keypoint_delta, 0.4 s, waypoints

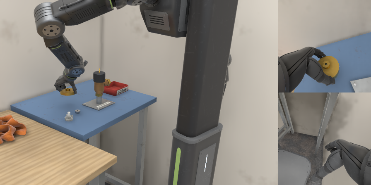R 289 767 1393, -21 93 -30, -57 13 81, 81, tips 13 -10 103, 18 89 104, 3 90 105, -11 90 102, -24 88 86. L -312 494 1348, 14 92 37, 94 0 -35, 68, tips 12 0 104, 20 -81 105, 5 -81 105, -9 -35 47, -19 -35 43. Base. Camera 1402, 2 34 94, 100 -6 0

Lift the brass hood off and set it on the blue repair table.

R500500500500500500500500500 L495572495484500510509500494t501485500i500507501m500507500r500500500l501500500 B500500500
